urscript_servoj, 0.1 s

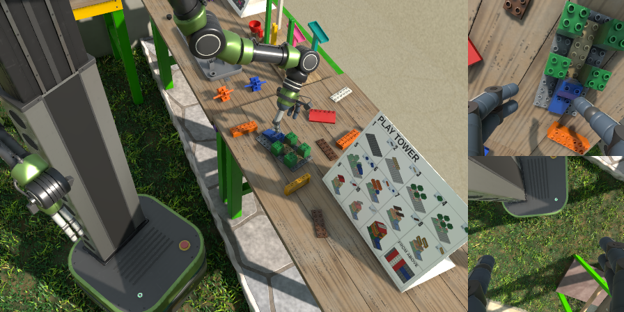R joints 1 -45 112 -1 -107 -1, 72 -221 884, 0 0 -100, 100 0 0, 126, tips 0 -75 146, 12 74 147, -12 74 147. L joints 52 16 55 23 -103 35, 357 504 844, 0 1 -100, -3 -100 -1, 69, tips 0 44 145, 12 -42 147, -12 -42 146. Torso joints 826. Base. Camera 823 -417 1942, -37 50 -79, 80 60 0
servoj([0.0256, -0.7814, 1.9511, -0.0158, -1.8687, -0.0261]) # right
rq_move(0) # right
set_thumb([0.000, -0.075, 0.146]) # right
set_index([0.012, 0.074, 0.147]) # right
set_middle([-0.012, 0.074, 0.147]) # right
servoj([0.9022, 0.2730, 0.9587, 0.4049, -1.7952, 0.6164]) # left
rq_move(116) # left
set_thumb([0.000, 0.044, 0.145]) # left
set_index([0.012, -0.042, 0.147]) # left
set_middle([-0.012, -0.042, 0.146]) # left
set_torso([0.826])
set_base([0.000, 0.000, 0.0000])

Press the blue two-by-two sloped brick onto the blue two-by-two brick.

servoj([0.0305, -0.7815, 1.9508, -0.0194, -1.8682, -0.0307]) # right
servoj([0.9109, 0.3189, 0.8497, 0.3983, -1.7437, 0.5843]) # left
rq_move(113) # left
set_index([0.012, -0.043, 0.146]) # left
set_middle([-0.012, -0.043, 0.146]) # left
set_base([0.000, 0.000, 0.0004])
